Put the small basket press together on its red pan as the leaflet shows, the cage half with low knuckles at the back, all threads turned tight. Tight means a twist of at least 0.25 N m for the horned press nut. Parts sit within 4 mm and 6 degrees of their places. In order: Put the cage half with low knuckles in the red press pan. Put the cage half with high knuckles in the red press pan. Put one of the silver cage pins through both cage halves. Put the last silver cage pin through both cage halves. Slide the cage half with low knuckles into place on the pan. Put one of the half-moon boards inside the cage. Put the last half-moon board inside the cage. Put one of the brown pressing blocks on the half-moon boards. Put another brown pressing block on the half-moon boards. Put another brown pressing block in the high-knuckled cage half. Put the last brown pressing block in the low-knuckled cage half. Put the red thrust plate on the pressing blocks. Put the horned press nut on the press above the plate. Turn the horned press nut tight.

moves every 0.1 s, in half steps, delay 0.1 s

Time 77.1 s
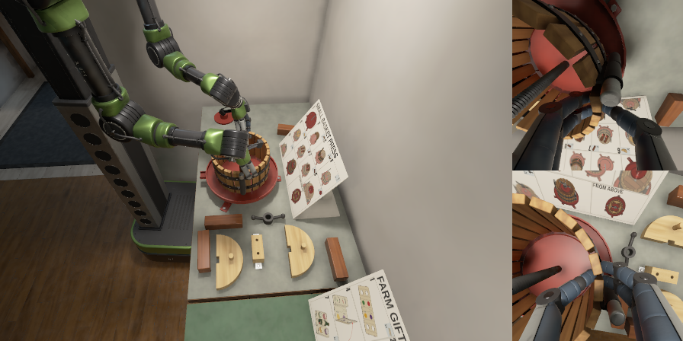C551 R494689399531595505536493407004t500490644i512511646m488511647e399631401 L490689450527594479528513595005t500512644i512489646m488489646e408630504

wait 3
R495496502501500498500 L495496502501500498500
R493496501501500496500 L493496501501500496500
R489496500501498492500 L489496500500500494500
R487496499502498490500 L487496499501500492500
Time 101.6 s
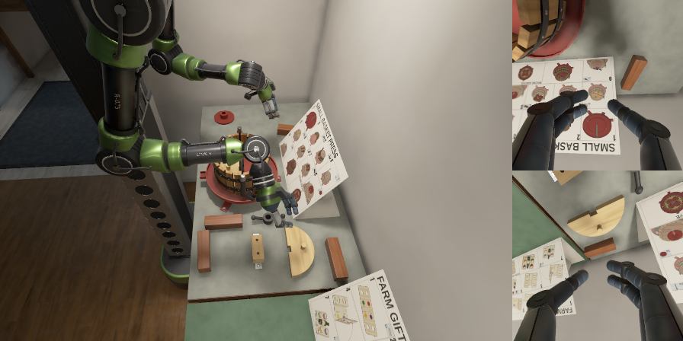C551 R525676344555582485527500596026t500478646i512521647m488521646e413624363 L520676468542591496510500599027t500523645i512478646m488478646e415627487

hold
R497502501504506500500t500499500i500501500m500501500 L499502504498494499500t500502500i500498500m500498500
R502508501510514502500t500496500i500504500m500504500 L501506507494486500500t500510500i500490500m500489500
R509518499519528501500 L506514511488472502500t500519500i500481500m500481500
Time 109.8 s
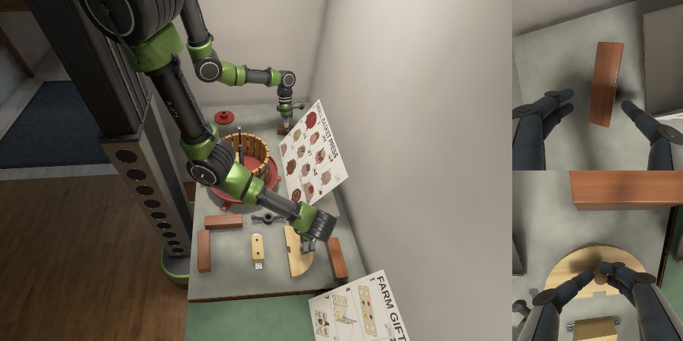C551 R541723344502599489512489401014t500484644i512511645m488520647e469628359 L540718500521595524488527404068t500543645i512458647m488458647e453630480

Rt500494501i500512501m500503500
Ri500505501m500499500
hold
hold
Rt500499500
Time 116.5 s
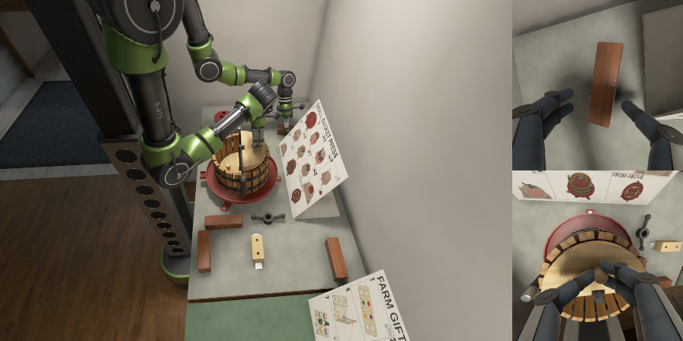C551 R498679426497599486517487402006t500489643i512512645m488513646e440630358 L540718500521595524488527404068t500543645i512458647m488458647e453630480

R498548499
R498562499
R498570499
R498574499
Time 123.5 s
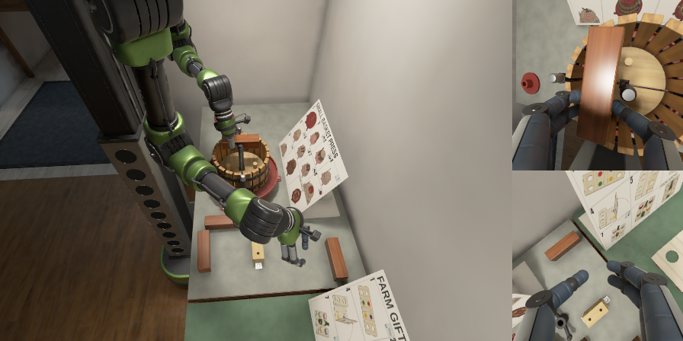C551 R530676318536591478449500414025t500479645i512521647m488521646e439630375 L478683432515594530512528405037t500527644i512473646m488473646e423624506

L497568501
L497572501
L497570501
L500564500
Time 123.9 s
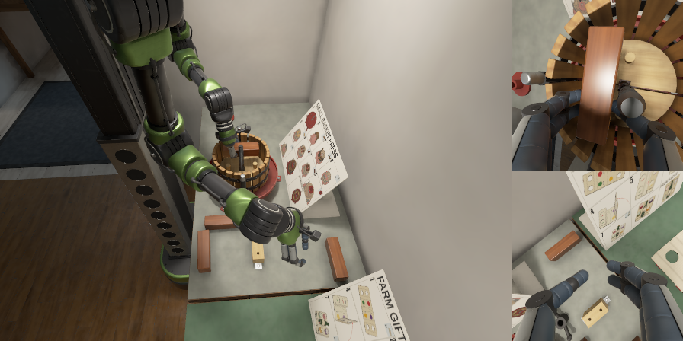C551 R530676318536591478449500414025t500479645i512521647m488521646e439630375 L478696432515594530512528405037t500527644i512473646m488473646e423625504

L500550500
L498536499
L497524501
L497518501
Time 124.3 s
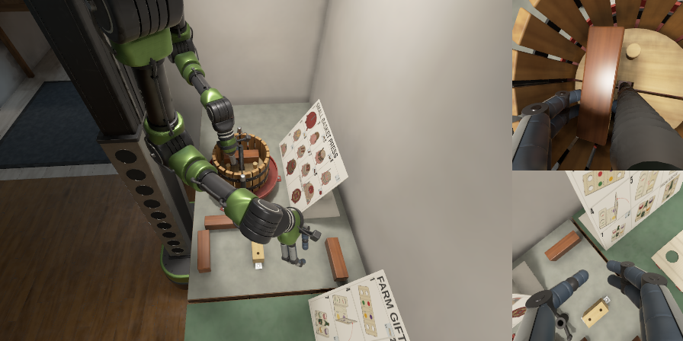C551 R530676318536591478449500414025t500479645i512521647m488521646e439630375 L478705431515594530512528405037t500527644i512473646m488473646e424625503

hold
hold
hold
R507508505503506499500t500495501i500505500m500505500 L500502500t500476492i500522493m500521494
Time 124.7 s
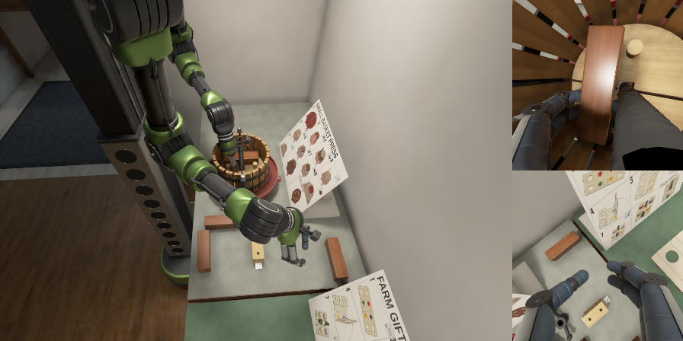C551 R529676318536591478449500414025t500479645i512521647m488521646e439630375 L478706432515594529512528405037t500526644i512473646m488473646e424626503

R519520512508514497500t500486501i500513500m500513500 L500500500t500492498i500508499m500507499
R539540522514524493500t500479500i500521500m500520500 L500490500t500501500i500499500m500499500
R556558531520536489500i500517500m500517500 L500476500t500502500i500498500m500498500
R572574540527546487500 L500448500
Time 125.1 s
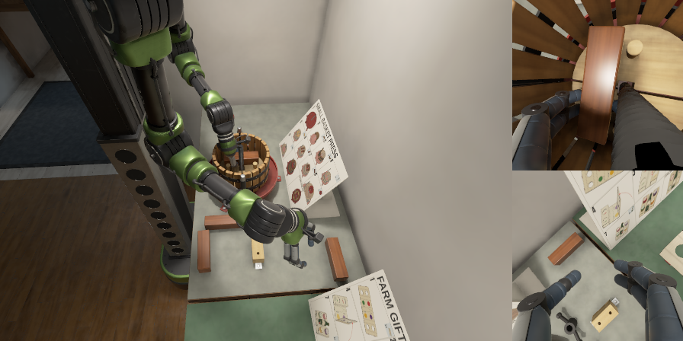C551 R535682321537591480439508421059t500461646i512538647m488537647e439630374 L478705432515594529512528405041t500529645i512471647m488471646e424625503

R581582545530552484500 L497420501
R585586547530554489500 L496394505499500502500
R582586548528554494500 L490382513495500507500i500499500
R573576542524550505500 L480382533486504518500t500501501
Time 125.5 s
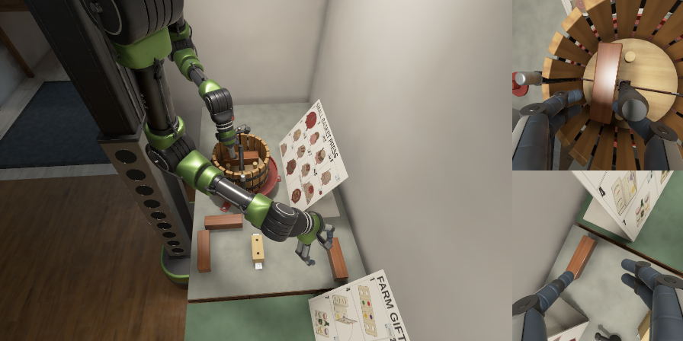C551 R550697328536592485418524448067t500457645i512542647m488542647e443631369 L477688432514595528511527404042t500529644i512470647m488470646e422624506

R563564536518544514500 L475390552477506530500t500502501m500499500
R553548530513538520500 L491412570475500529500
R546540525507532525500 L518436578480490524500
R542536523504530527500 L552460585488478514500t500501500
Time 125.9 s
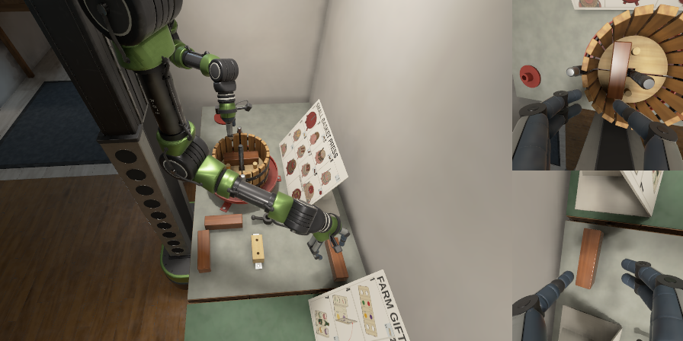C551 R560708334522597486406517472067t500457645i512542647m488542647e454631364 L476672443499599515508515401044t500531645i512470647m488470646e405620501

R541534521503528529500 L579476588494468509500
R541534521503528531500 L599488587499464502500
R538532517500528532500 L606496586504460500500
R530524516500522528500 L608502584508460497500
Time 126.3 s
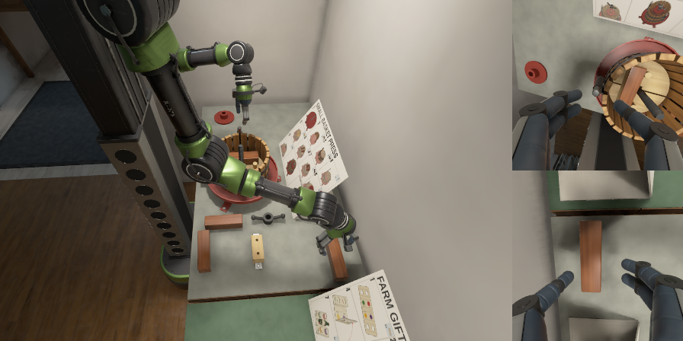C551 R567714337501599486401499488067t500457645i512542647m488542647e470628361 L491669457493599511527513405045t500531645i512470647m488470646e406624482

R521516513498516521500 L609504583509458495500
L610506581507458492500
R503502503500504506500 L609504578508460490500
L609504578508460490500
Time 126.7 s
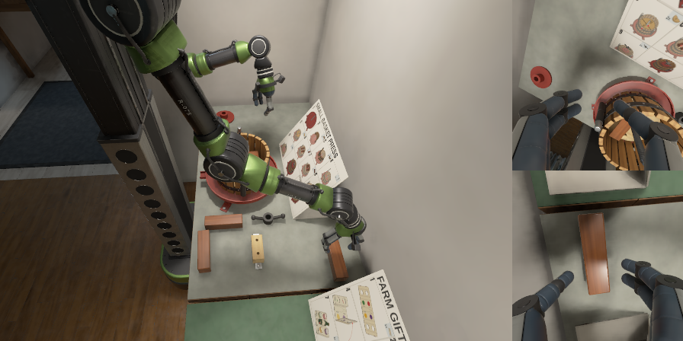C551 R570717339490598485401489495067t500457645i512542647m488542647e479626360 L511670471493599513550515415045t500531645i512470647m488470646e421629475

L609504578510460491500
L611506579507458492500
L611506579508458490500
R497498501 L609504583508460490500
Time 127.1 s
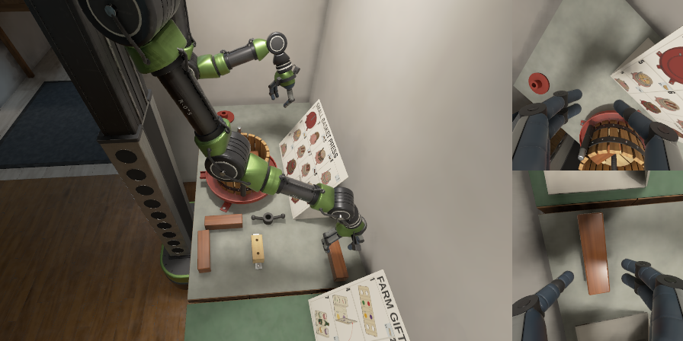C551 R570717339490598486401489496067t500457645i512542647m488542647e480625360 L530671484494599516570516431045t500531645i512470647m488470646e438631476

L602504588509462488500
L585504599509466484500
L562504609508474480500
L520504618508488475500
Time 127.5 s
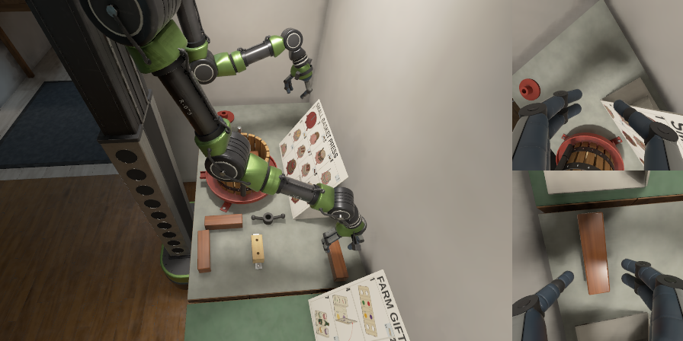C551 R570717339490598486401489496067t500457645i512542647m488542647e480625360 L546671501498598519584512447045t500531645i512470647m488470646e450630479

L475502617508502475500
L432502606510516476500
L405500591512526477500
L389502578513532479500
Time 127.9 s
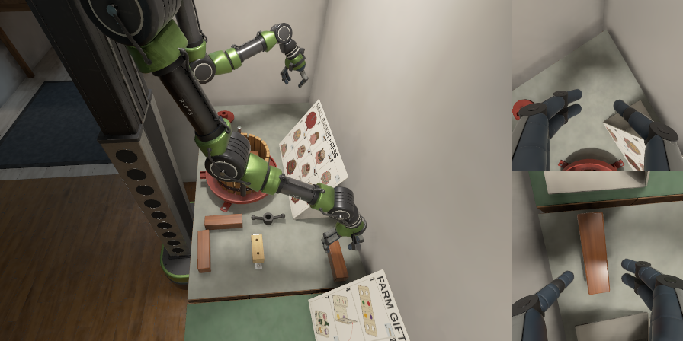C551 R570717339490598486401489496067t500457645i512542647m488542647e480625360 L539672520513596523582502442045t500531645i512470647m488470646e442631477

L383504572514534482500
L389508563515534484500
L400514557514530486500
L425518543510522491500
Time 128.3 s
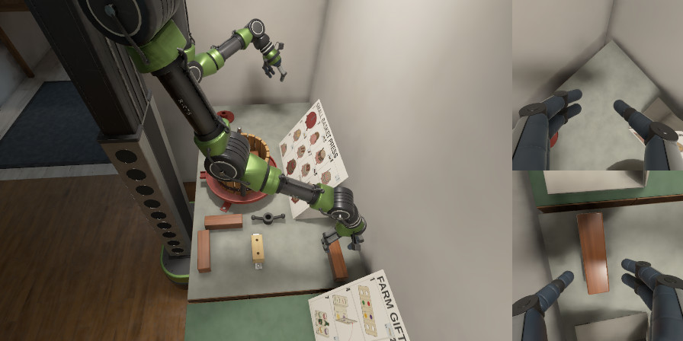C551 R570716339490598486401489496067t500457645i512542647m488542647e480625360 L520673532529592526568499427045t500531645i512470647m488470646e433630468

L450522527509514495500
L475516514
hold
hold
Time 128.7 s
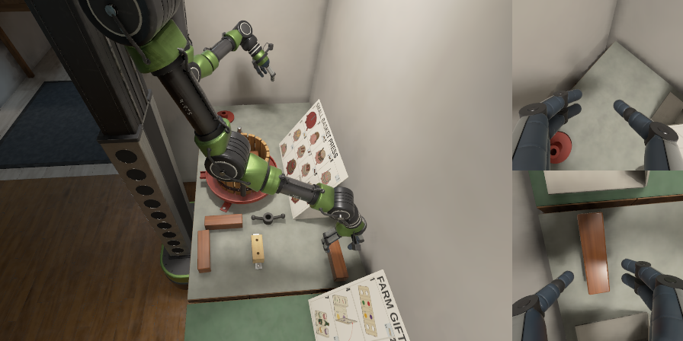C551 R570716339490598486401489496067t500457645i512542647m488542647e480625360 L514676536533590527564500423045t500531645i512470647m488470646e432630465

hold
R498508499t500504500i500497500m500497500
R496520499499500497500t500505500i500495500m500495500
R496536500t500505500 L497500501
R496544500t500505500i500495500m500495500
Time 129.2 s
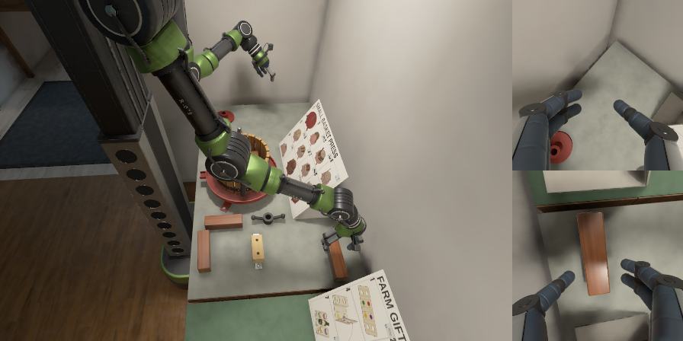C551 R570720339490598485401490496060t500461645i512538647m488538647e481625360 L514676536533590527564500423045t500531645i512470647m488470646e432630465

R497542501t500505500i500495500m500495500
R498530499t500505500i500495500m500495500
R498518499t500505500i500495500m500495500
Rt500505500i500495500m500495500
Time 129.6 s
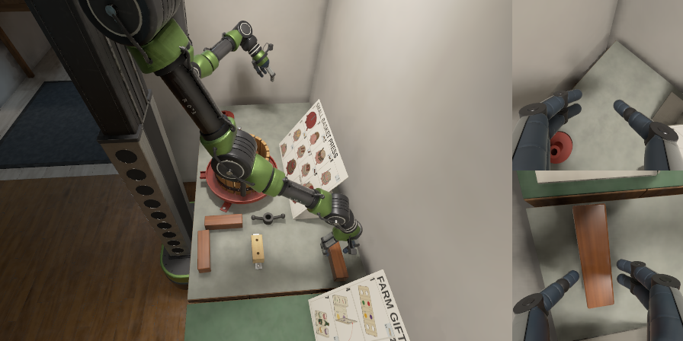C551 R569726339490598485401490496049t500467645i512533647m488533647e485623359 L514676536533590527564500423045t500531645i512470647m488470646e433630465

Rt500505500i500495500m500495500
Rt500504500i500495500m500495500
Rt500504500i500494500m500495500
Rt500499500i500495500m500495500
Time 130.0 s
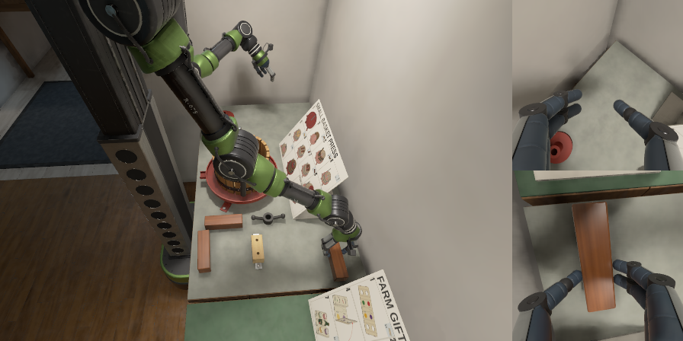C551 R570726339491598485401490496041t500471645i512529647m488529647e485623359 L514676536533590527564500423045t500531645i512470647m488470646e433630465

Rt500501500i500499500m500499500
Rt500514496i500490497m500490497
Rt500527490i500481494m500481494
R498496499t500535484i500473490m500474490
R498486499t500533485
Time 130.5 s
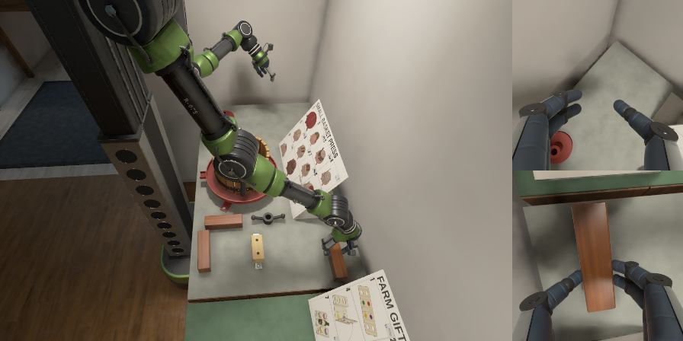C551 R570726339491598485401490496036t500473644i512526647m488527646e485623359 L514676536533590527564500423045t500531645i512470647m488470646e433630465

R497472501i500472490m500473490
R500444500
R499416502
R497390501
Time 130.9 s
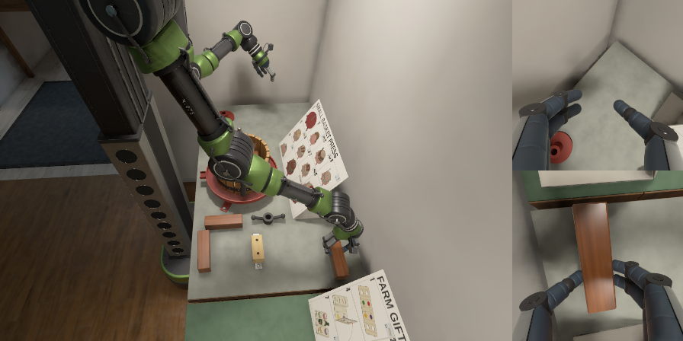C551 R570718339491598485401490496035t500474644i512526647m488526646e480625360 L514676536533590527564500423045t500531645i512470647m488470646e432630465

R495376502
R494370504500498500500
R491368507499496502500
R483370515499490502500
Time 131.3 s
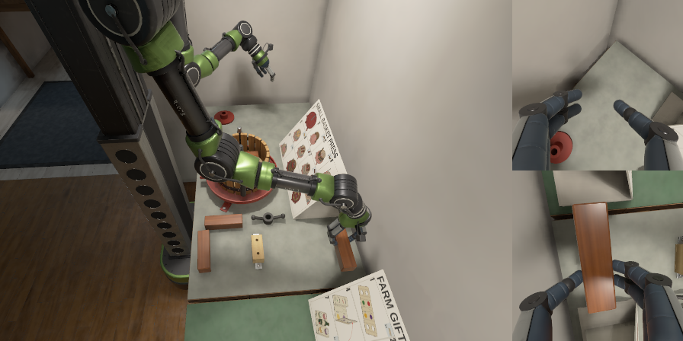C551 R569696340491599485401491494035t500474644i512526647m488526646e472628362 L514676536533590527564500423045t500531645i512470647m488470646e433630465

R472376526497486501500
R453392542497476503500
R436414558497468503500
R419444573496460505500
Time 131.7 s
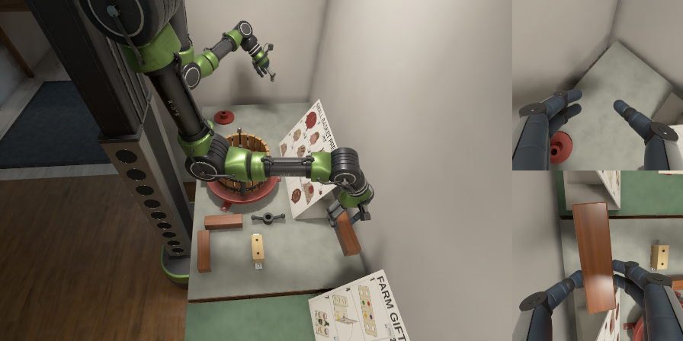C551 R562677346493598482402490482035t500474644i512526647m488526646e464630364 L514676536533590527564500423045t500531645i512470647m488470646e433630465

R408470584496454505500
R400486587496452505500
R399492586499452504500
R399492585501452503500
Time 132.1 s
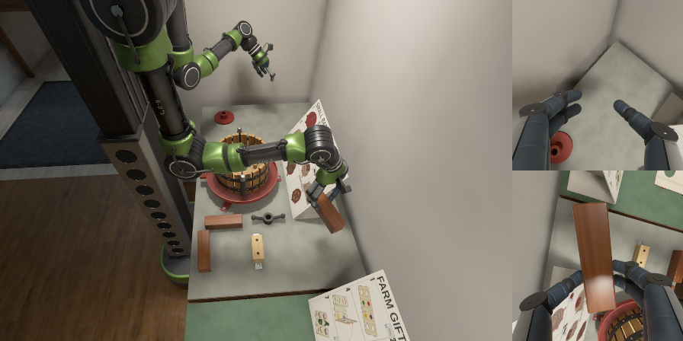C551 R546673361497598478411487456035t500474644i512526647m488526646e447631366 L513676536533590527564500423045t500531645i512470647m488470646e433630465

R397490584505452504500
R398488582505454504500
R396486581505454504500
R396488581506454502500
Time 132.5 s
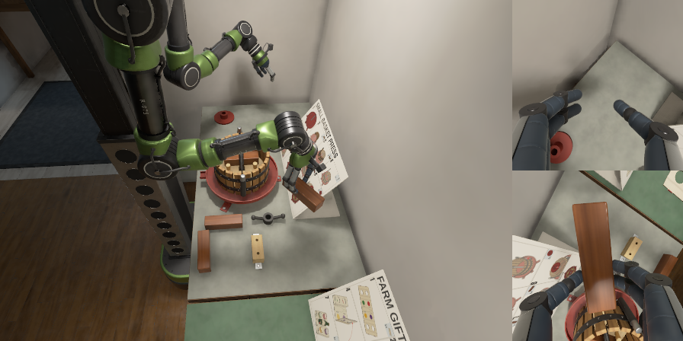C551 R529671376501598480427487433035t500474644i512526647m488526646e431629364 L514676536533590527564500423045t500531645i512470647m488470646e433630466

R394490580507452503500
R393494578506452502500
R393496578506450500500
R393500578504448500500
